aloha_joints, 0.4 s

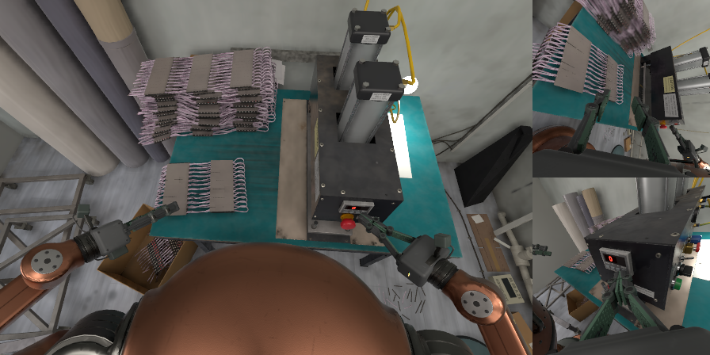R joints -42 48 24 143 -80 38 -48, 339 -244 978, 69 62 -37, 67 -74 0, 0. L joints -66 71 30 141 -53 17 -17, 334 296 966, 67 -56 -50, -7 -71 70, 50. Torso joints 357. Camera 108 4 1637, 46 3 -89, 7 -100 0
[-1.149, 1.234, 0.525, 2.460, -0.925, 0.290, -0.298, 0.36, -0.733, 0.838, 0.424, 2.492, -1.405, 0.663, -0.841, 0.00, 0.357]

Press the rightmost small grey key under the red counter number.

[-1.148, 1.234, 0.525, 2.459, -0.925, 0.290, -0.298, 0.36, -0.841, 0.753, 0.530, 2.509, -1.274, 0.741, -0.981, 0.14, 0.357]
